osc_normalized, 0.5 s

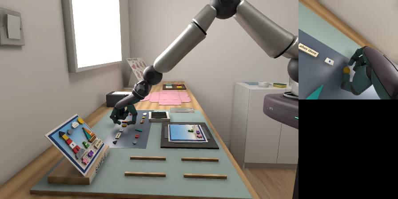R 671 -216 837, 2 -1 -100, 95 -32 3, 12, tips 17 27 106, 17 66 108, 7 43 74, -10 40 66, -21 39 59. Base. Camera 703 597 1123, -16 -96 -22, -99 17 -2

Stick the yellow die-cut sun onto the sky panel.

[0.003, 0.002, -0.011, 0.000, 0.000, 0.000, 0.84, 0.000, 0.031, 0.000, 0.007, -0.036, 0.001, 0.000, 0.000, 0.000, 0.000, 0.000, 0.000, 0.000, 0.000, 0.000, 0.000, 0.000, 0.000]
